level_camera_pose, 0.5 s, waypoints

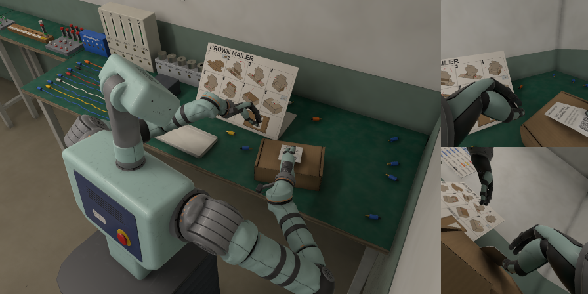R 190 917 885, 29 55 79, 19 -84 51, 21, tips 13 22 104, 18 56 105, 3 55 105. L 88 859 1008, 61 76 -23, -50 14 -85, 4, tips 13 -31 104, 18 -47 105, 3 -48 105. Base. Camera 1037, -4 70 72, 100 5 0
R548729471529555579519416551021t500500500i500500500m500500500 L522715502561576477450514415004t500500500i500500500m500500500 B500500500

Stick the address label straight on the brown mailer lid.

R547733470529555579519416551021t500500501 L522715502561576476450514415004m500500501
